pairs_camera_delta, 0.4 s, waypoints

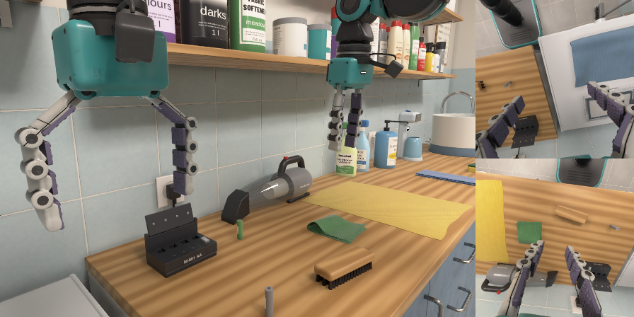R 221 -39 657, -2 96 28, -78 16 -60, 44. L -106 47 303, 2 98 20, -72 15 -67, 116. Camera 362, -2 -98 -20

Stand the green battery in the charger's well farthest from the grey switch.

R: position x=-122 y=+93 z=+63 rotation rx=+9.5 ry=+9.4 rz=+8.4 grip=-1 | L: position x=+0 y=+0 z=+0
